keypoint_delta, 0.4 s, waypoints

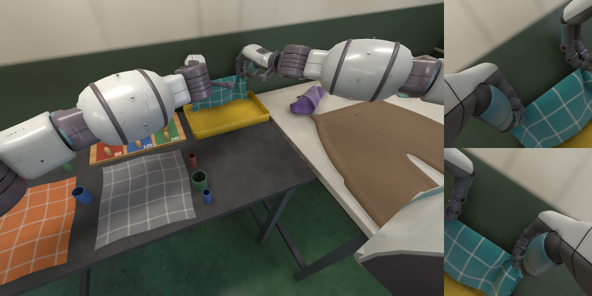R 80 383 735, -29 84 46, -44 -55 71, 0, tips 23 53 152, 29 72 153, 6 61 152. L -89 387 670, -9 84 53, 16 54 -83, 0, tips 20 -46 153, 28 -57 153, 6 -60 153. Head -32 49. Camera 531, 0 75 66, 100 0 0

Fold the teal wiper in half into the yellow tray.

R501505497503502498502502498t502526488i499484494m501494497 L500505497503503495501499503t505472488i500517492m501507496
